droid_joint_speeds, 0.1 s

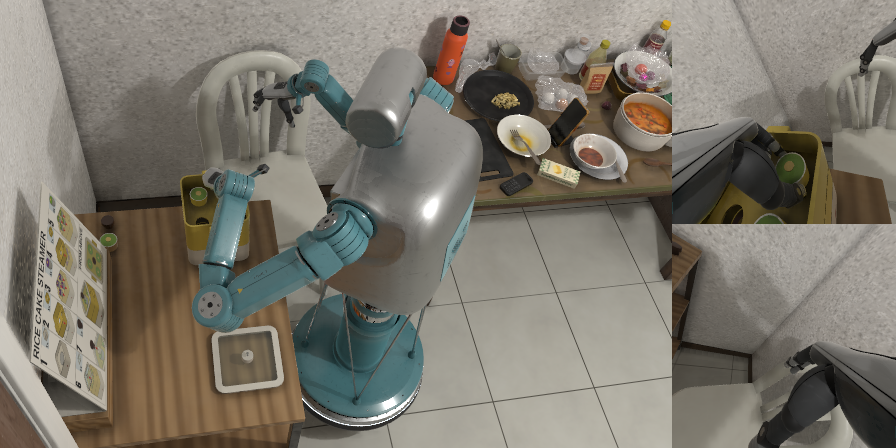R joints 29 13 -13 126 9 -108 19, 480 -200 132, 0 0 -100, 100 0 0, 96, tips 15 -12 123, 21 106 124, 4 106 125. L joints 52 48 -50 133 45 -79 67, 435 119 154, -7 -31 -95, -99 15 2, 25, tips 16 -18 124, 15 -70 125, 6 -45 62. Torso joints 292. Base. Camera -186 1049 1624, 18 -55 -81, -88 -46 12

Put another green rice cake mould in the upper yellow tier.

[0.00, 0.00, 0.00, 0.00, 0.00, 0.00, 0.00, 0.00, 0.000, 0.000, 0.000, 0.000, 0.000, 0.000, 0.000, 0.000, 0.000, 0.00, -0.01, 0.00, 0.01, -0.04, -0.03, 0.05, 0.89, -0.004, 0.056, 0.005, -0.005, -0.050, 0.010, 0.000, 0.000, 0.000, 0.000, 0.000, 0.000, 0.00]
